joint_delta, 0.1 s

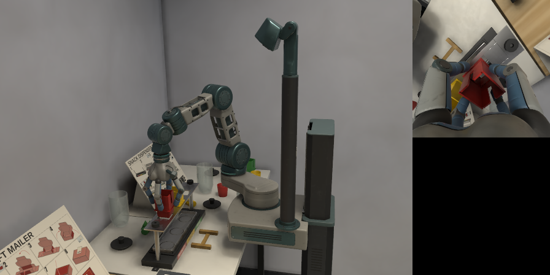R joints 35 -91 9 107 0 63 54, 393 198 212, 1 1 -100, 100 3 1, 71, tips 0 -45 158, 37 0 162, 0 45 158, -34 0 162. Torso joints 583. Base. Camera -183 1470 851, 29 -92 -28, -96 -29 -4

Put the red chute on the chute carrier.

R498502494495501513500500t500500500i491500498m500500500r507500499 B500500500
